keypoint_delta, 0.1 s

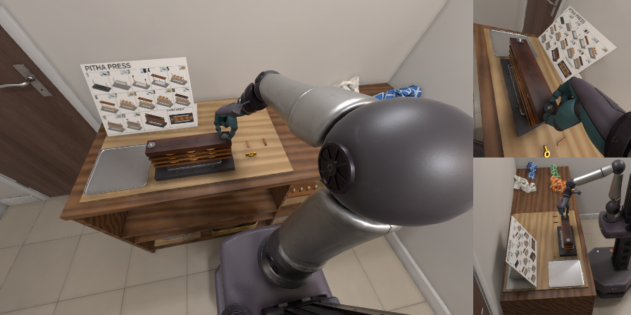R -42 435 438, -13 98 -12, -80 -3 60, 15, tips 14 26 124, 15 68 126, 7 43 69, -10 41 60, -21 40 55. Base. Camera 599, 0 79 61, 100 0 0

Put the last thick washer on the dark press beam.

R500500500504500497496500503t500498500i500502500m500500500r500500500l501500500 B500500500
